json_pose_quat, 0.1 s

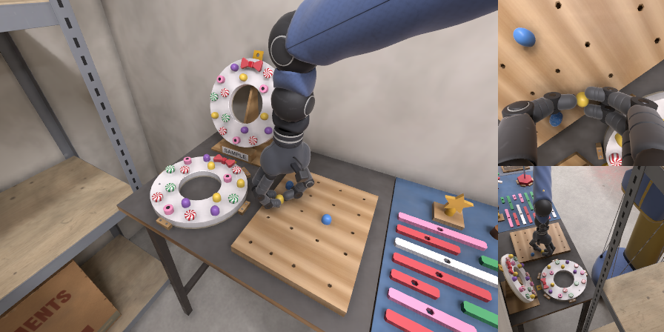R 770 -27 825, 1 1 -100, -65 76 0, 11, tips 0 -18 158, 15 15 160, -15 16 160. Base. Camera 366 -138 1263, 70 34 -62, 43 -90 -1
{"arm": {"position": [0.770, -0.027, 0.825], "rotation": [0.005, -0.344, 0.939, 0.003], "gripper": 0.011, "thumb": [0.000, -0.018, 0.158], "index": [0.015, 0.015, 0.160], "middle": [-0.015, 0.016, 0.160]}, "base": [0.000, 0.000, 0.000]}

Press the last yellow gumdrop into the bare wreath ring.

{"arm": {"position": [0.770, -0.027, 0.826], "gripper": 0.000, "thumb": [0.000, -0.010, 0.153], "index": [0.015, 0.008, 0.156], "middle": [-0.015, 0.009, 0.156]}}
